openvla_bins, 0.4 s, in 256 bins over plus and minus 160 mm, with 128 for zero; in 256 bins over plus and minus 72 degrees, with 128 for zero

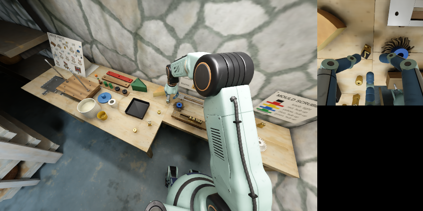R 85 -57 797, 0 55 84, 59 67 -44, 44, tips 0 -30 147, 26 15 147, -26 15 147. Base. Camera 717, 0 -54 -84

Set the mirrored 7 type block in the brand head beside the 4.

122 127 139 128 129 129 79 128 128 128 128 128 128 128 128 128 128 128 128
